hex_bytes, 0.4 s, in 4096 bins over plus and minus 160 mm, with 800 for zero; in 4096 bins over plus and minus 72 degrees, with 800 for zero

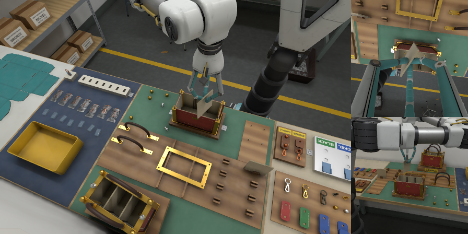R 80 518 384, 4 100 -2, -73 4 69, 1, tips 0 -8 200, 4 4 200, -5 4 199. Base. Camera 740, -3 86 52, 100 4 0

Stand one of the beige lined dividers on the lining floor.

741A408F08007ED656FA0800800800800800800800800800800800800
